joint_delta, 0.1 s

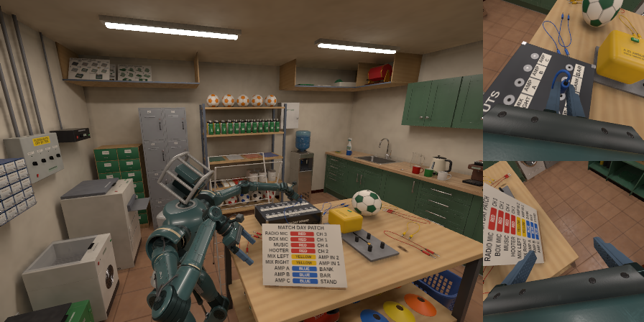R joints 95 56 -52 134 -102 103 -114, 412 -198 333, 72 7 -70, 10 -100 -1, 110. L joints 101 57 -111 44 -104 42 -146, 648 662 179, 61 46 -65, 59 -81 -2, 13. Torso joints 388. Base. Camera 537 -875 862, -22 95 -23, 97 22 -1

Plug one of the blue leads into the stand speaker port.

L497500500501499497502487 B500500500
